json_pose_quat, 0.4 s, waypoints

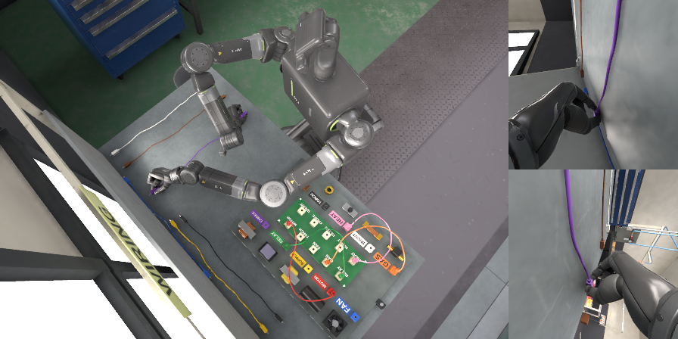R 271 -172 14, -77 -16 -61, 20 -98 0, 1, tips 15 35 124, 16 58 125, 7 44 70, -10 40 62, -21 40 56. L 739 -71 14, 77 16 -61, -20 98 0, 1, tips 15 -35 124, 17 -58 125, 6 -44 68, -10 -40 59, -21 -39 54. Base. Camera 566 421 1169, -17 -29 -94, -85 53 -1
{"right": {"position": [0.271, -0.172, 0.014], "rotation": [0.047, 0.894, 0.092, -0.437], "gripper": 0.001, "thumb": [0.015, 0.035, 0.124], "index": [0.016, 0.058, 0.125], "middle": [0.007, 0.044, 0.070], "ring": [-0.010, 0.040, 0.062], "little": [-0.021, 0.040, 0.056]}, "left": {"position": [0.739, -0.071, 0.014], "rotation": [0.437, -0.092, 0.894, 0.046], "gripper": 0.001, "thumb": [0.015, -0.035, 0.124], "index": [0.017, -0.058, 0.125], "middle": [0.006, -0.044, 0.068], "ring": [-0.010, -0.040, 0.059], "little": [-0.021, -0.039, 0.054]}, "base": [0.000, 0.000, 0.000]}

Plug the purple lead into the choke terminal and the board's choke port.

{"right": {"position": [0.276, -0.171, 0.067], "rotation": [0.046, 0.894, 0.097, -0.434], "gripper": 0.000, "thumb": [0.016, 0.043, 0.121], "index": [0.017, 0.051, 0.123], "middle": [0.007, 0.044, 0.065], "ring": [-0.010, 0.040, 0.058], "little": [-0.021, 0.040, 0.053]}, "left": {"position": [0.734, -0.072, 0.068], "thumb": [0.017, -0.051, 0.118], "index": [0.019, -0.041, 0.119], "middle": [0.006, -0.044, 0.064], "ring": [-0.010, -0.041, 0.057], "little": [-0.021, -0.041, 0.052]}}
